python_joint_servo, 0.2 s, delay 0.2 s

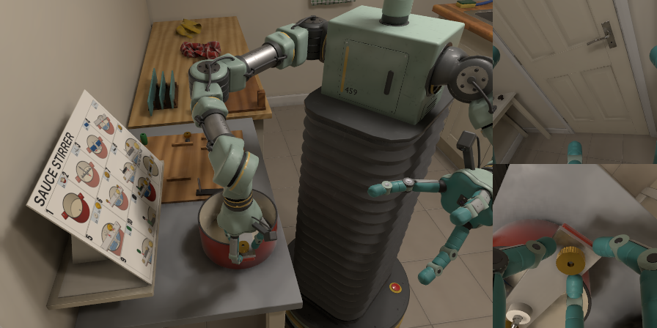R joints 89 11 -99 74 -117 98 -114, 554 -32 127, -3 -1 -100, 83 -56 -2, 41, tips 0 -29 146, 25 14 146, -25 14 147. L joints 19 49 7 139 64 -68 137, 518 288 394, 94 -34 -7, -33 -94 7, 142, tips 0 82 147, 71 -41 147, -71 -41 147. Torso joints 402. Base. Camera 926 350 788, -57 -54 -62, -67 74 -3
right.servo_j([1.547, 0.199, -1.736, 1.290, -2.049, 1.709, -1.986])
right.gripper.move(0.041)
right.move_thumb(0.000, -0.029, 0.146)
right.move_index(0.025, 0.014, 0.146)
right.move_middle(-0.025, 0.014, 0.147)
left.servo_j([0.336, 0.849, 0.116, 2.429, 1.112, -1.191, 2.383])
left.gripper.move(0.142)
left.move_thumb(0.000, 0.082, 0.147)
left.move_index(0.071, -0.041, 0.147)
left.move_middle(-0.071, -0.041, 0.147)
torso.move(0.402)
base.move(0.000, 0.000, 0.000)

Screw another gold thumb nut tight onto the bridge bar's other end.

right.servo_j([1.545, 0.230, -1.739, 1.367, -2.069, 1.672, -2.255])
right.move_middle(-0.024, 0.014, 0.147)
left.servo_j([0.322, 0.843, 0.120, 2.428, 1.106, -1.181, 2.371])
torso.move(0.405)
